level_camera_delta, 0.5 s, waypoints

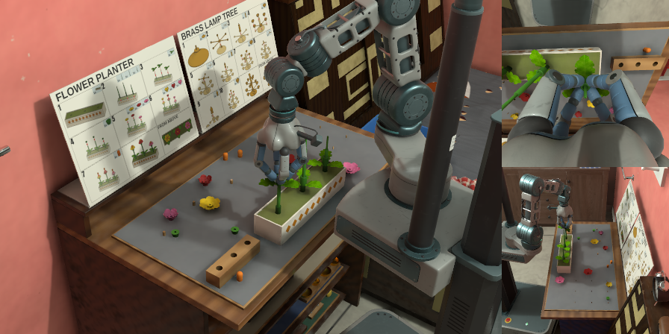R 77 903 1283, 0 100 0, -99 0 -12, 13, tips 0 -16 157, 16 0 156, 0 16 156, -16 0 157. Camera 1089, 0 57 82, 100 -1 0

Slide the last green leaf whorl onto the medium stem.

R501555500500500500487t500504498i495499498m500493496r508499496
